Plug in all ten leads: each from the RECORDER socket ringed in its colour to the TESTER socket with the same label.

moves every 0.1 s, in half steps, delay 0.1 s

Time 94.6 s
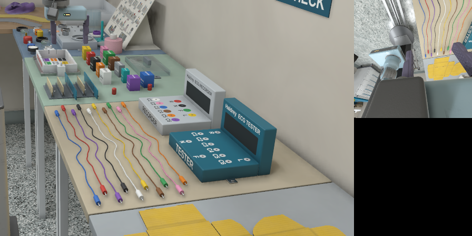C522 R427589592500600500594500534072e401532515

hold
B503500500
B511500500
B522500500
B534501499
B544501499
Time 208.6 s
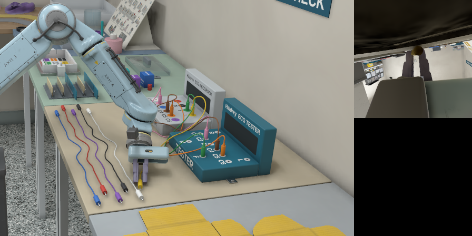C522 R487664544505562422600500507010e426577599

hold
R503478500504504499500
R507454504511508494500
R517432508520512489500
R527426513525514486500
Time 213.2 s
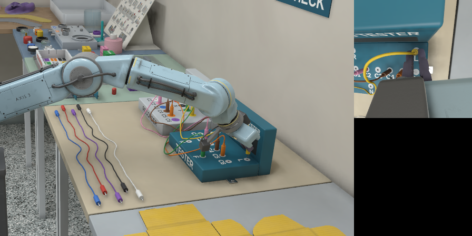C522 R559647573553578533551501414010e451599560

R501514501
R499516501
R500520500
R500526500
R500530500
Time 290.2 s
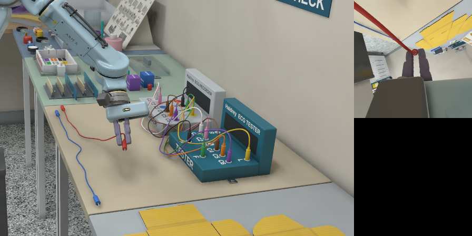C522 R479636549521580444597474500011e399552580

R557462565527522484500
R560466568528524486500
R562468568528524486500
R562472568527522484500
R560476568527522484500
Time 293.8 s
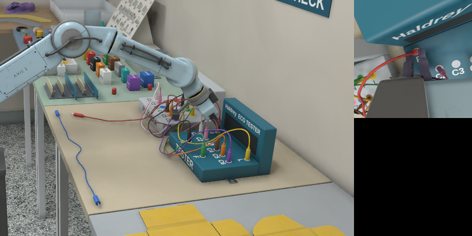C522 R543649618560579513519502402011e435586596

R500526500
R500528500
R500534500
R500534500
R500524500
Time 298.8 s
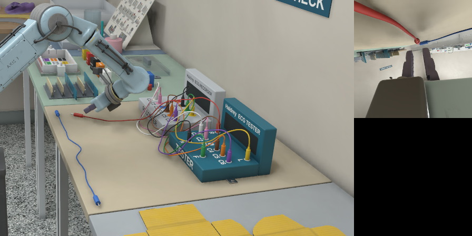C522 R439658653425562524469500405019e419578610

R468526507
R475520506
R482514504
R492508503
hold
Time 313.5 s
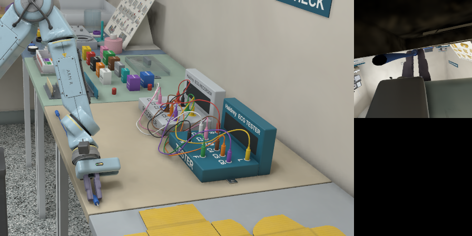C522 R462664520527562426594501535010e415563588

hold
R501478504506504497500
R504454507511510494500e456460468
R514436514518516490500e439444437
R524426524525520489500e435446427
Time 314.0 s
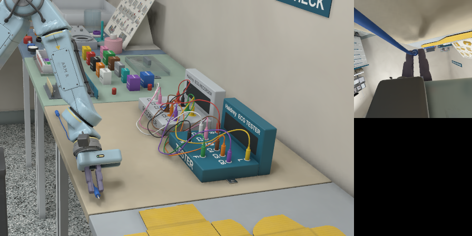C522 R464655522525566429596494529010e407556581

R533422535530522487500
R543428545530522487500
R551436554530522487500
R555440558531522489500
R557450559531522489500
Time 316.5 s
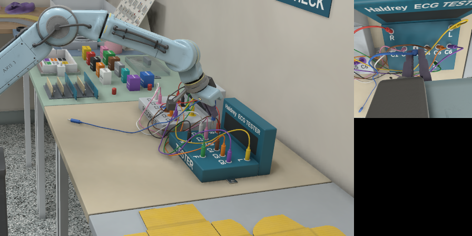C522 R536638596552583519543493410010e431573578

R499552496517516491500
R497534497511508494500
R499520499506502497500
R500510497
hold
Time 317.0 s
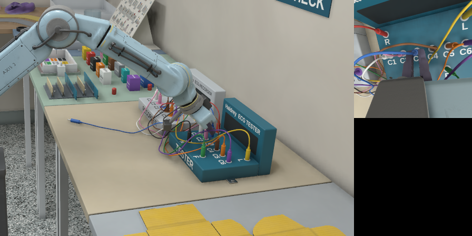C522 R536646595558579522536500407010e432573575

hold
R500500500
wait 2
R501504499501502501500
R501508499504502501500
R503510500504500501500
R501510499
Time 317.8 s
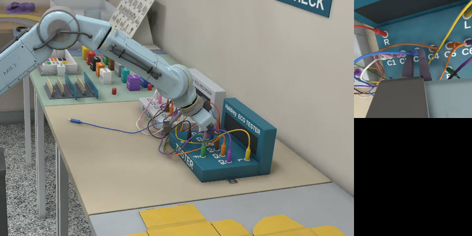C522 R536648595557579523535502407010e433574574

R500514500
R499518501
R500520500
R500526500
R500530500
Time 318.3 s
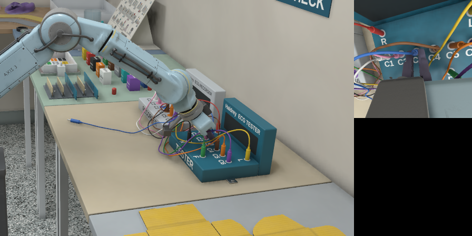C522 R536650595558578524536502407010e434575573

R500534500
R500534500
R500526500
R500512500
R500500500
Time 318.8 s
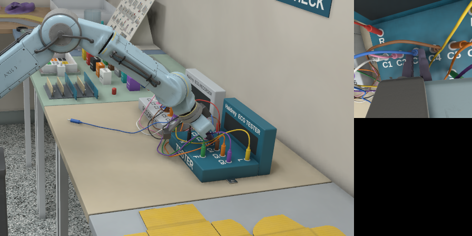C522 R536652595558578524536501407010e434575573

R500498500
hold
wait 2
R500498500500500500510
R500498500500500500509
hold
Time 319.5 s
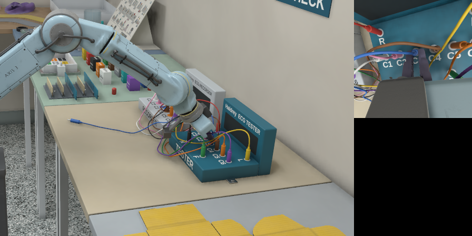C522 R536652595557579523536502407016e434575574

hold
hold
hold
R484484499500502506500
R467468499500506514500
R445458507499508524500
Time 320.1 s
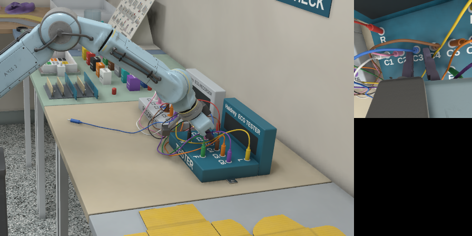C522 R534649595555580523535503406019e433574574

R431462516499510533500
R425466524499512535500
R424474529499512535500
R421484534499510535500
R420488536499510535500
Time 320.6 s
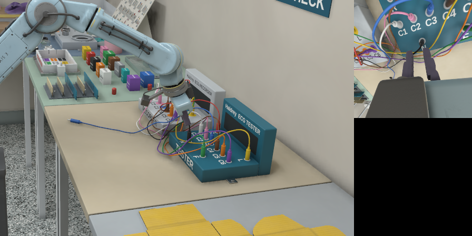C522 R513640601529594518522512403019e421566583

R422492538497512537500
R421496540497512537500
R421500540500510537500
R420500541500510537500
R422502541497512537500e492498511
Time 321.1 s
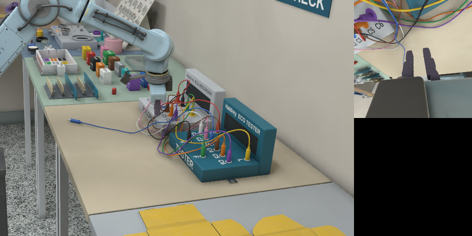C522 R492638612498599516506516401019e416564589

R421506543497512537500
R421510540500510537500
R420510544500510537500
R421512543500512537500
R422516541499512538500
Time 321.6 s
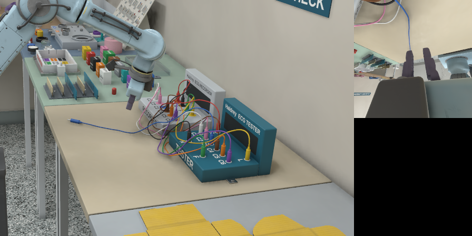C522 R471640623468593517490514401019e414564592

R424520543499510535500
R425524541499510535500
R427526540500512537500
R431532538500512537500
R434538536499510535500
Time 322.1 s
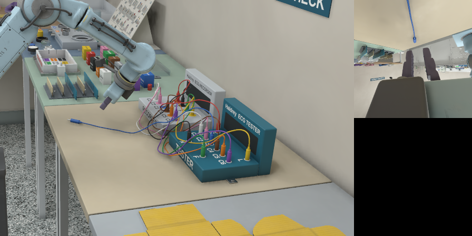C522 R451647634441578521476508403019e415567597

R439542530499510535500
R453540524499510530500
R468536516499508524500
R480528509500504514500
R490518504501502507500
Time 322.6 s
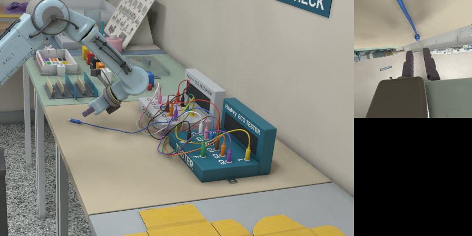C522 R439657640426562525468500405019e419573602

R496506501
hold
hold
hold
hold
R484512501500502500500
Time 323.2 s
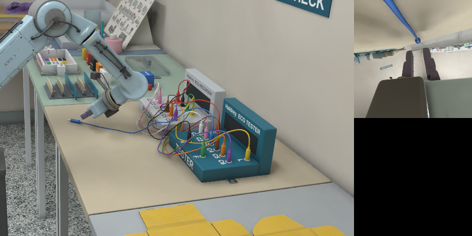C522 R439658640425561526467500406019e420574602

R470524502
R467526504
R473522507
R483514506
R492506503
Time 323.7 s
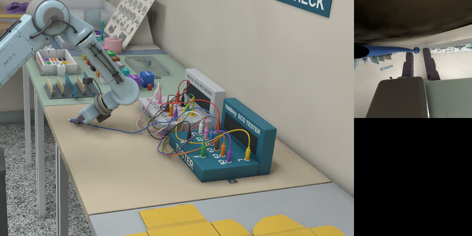C522 R432663641425561527466500406019e418574604

R497502500
hold
hold
R500500500500500500481
hold
hold
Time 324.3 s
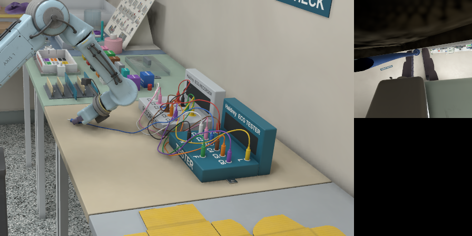C522 R432664641425561527466500406011e418574605

hold
hold
hold
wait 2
R501478501499498493500
R506454503500496486500
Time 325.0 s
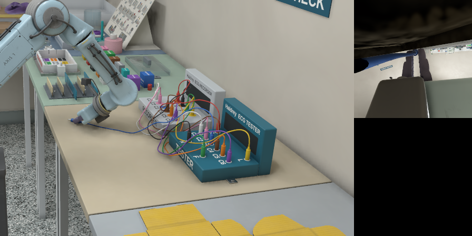C522 R432663641426562526467500406010e418574605

R513430504501492476500
R523418508500490469500
R531414514500488466500
R541418515501488465500
R552426518501488465500
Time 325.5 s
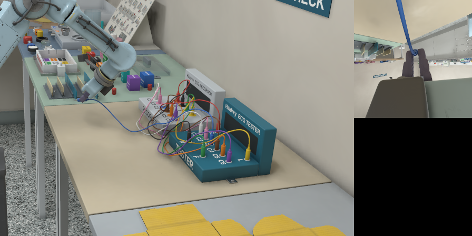C522 R439641644444581520477508403010e404561600

R558430518501488465500
R565442522500488466500
R571446522501488465500
R572456524501488465500
R575460524501488465500
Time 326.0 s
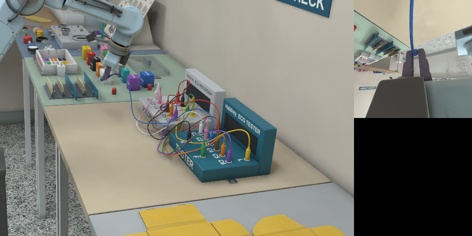C522 R455626649468594516491514401010e402560600

R578468527501488465500
R578476527501490465500
R581482527501488465500
R584488527501488465500
R585496525500488463500
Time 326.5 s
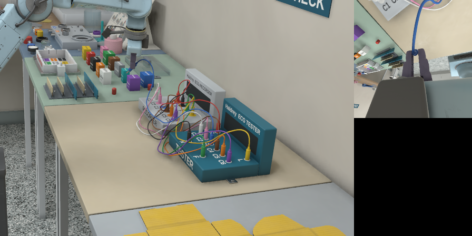C522 R478619656501599514509514401010e408567606

R581504527501488465500
R581516527501488465500
R576530525501490465500
R559550520501490465500
R544570515501488465500
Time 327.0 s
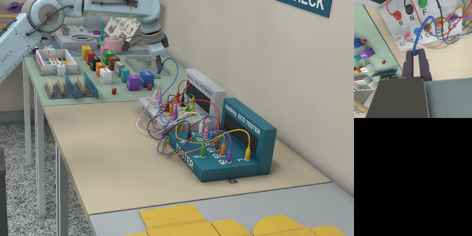C522 R499624663531594516523509403010e413574611

R523576508501488465500
R506578503500490466500
R493568499501490470500
R494560497501492476500
R497540497501496484500
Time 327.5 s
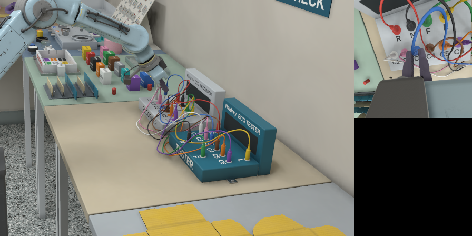C522 R501643664555581521534501406010e407572614

R497526500500498492500
R497514500
hold
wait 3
R499502501
R496506504
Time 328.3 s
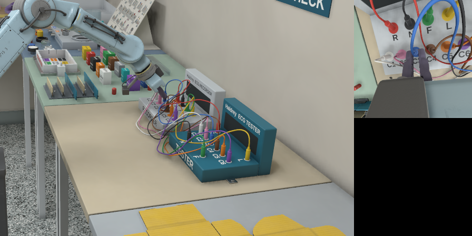C522 R501646664558579522535500406010e406573616

R494506503
R497506500
R500506500
R501510501
R500514500
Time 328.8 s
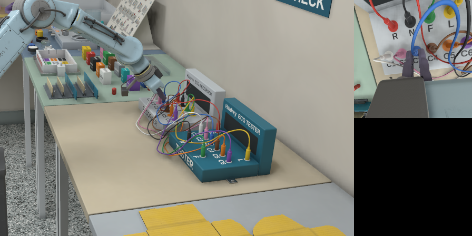C522 R500648664558579522535500406010e406573616

R500518500
R499520499
R500524500
R500528500
R500532500
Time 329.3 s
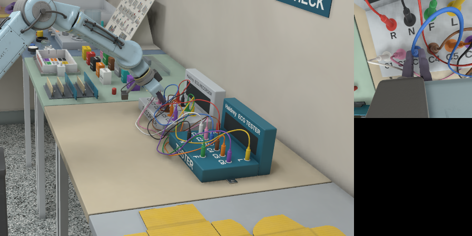C522 R500651664558578522535500406010e406575617

R500528500
R499524499
R499512499
R499502499
R499498499
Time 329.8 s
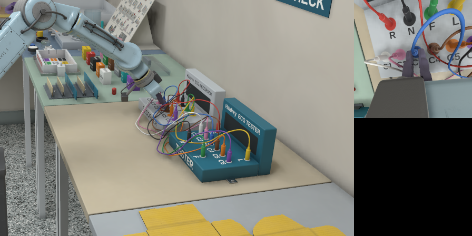C522 R500652664559578522535500406010e406575618

hold
hold
R499498499500500500510
R499498499500500500508
hold
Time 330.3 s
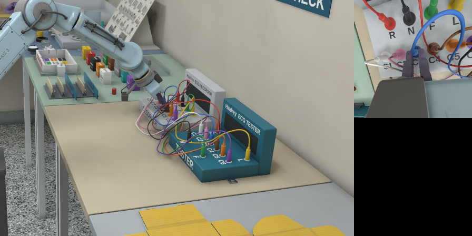C522 R500651664558578522535500406015e406575617

hold
hold
hold
R489482497
R475464494
R459444490
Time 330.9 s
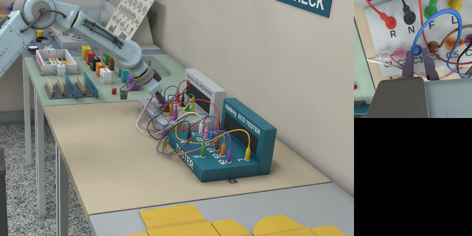C522 R498649664558579522535500406019e406574617

R453436487
R452430486
R449432486
R448438482
R446440480499500501531
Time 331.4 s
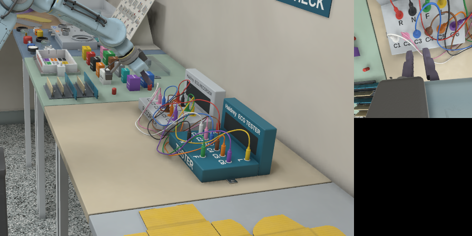C522 R484630660558579522535500406019e390559609

R442444479
R442450479
R449464480
R459476485
R472484489
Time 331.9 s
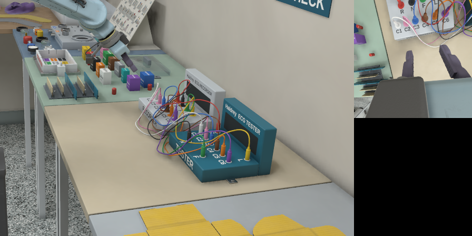C522 R470618654558579522535500406050e377551599

R483490494
R493498499
hold
R500500500
hold
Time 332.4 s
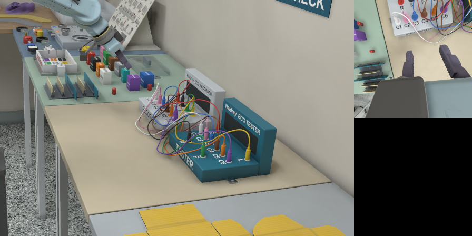C522 R467617654557579521535500406050e375550598

hold
hold
hold
hold
hold
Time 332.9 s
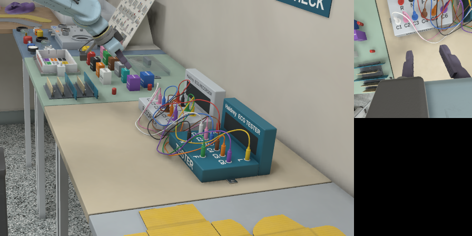C522 R467617654557579521535500406050e375550597

done
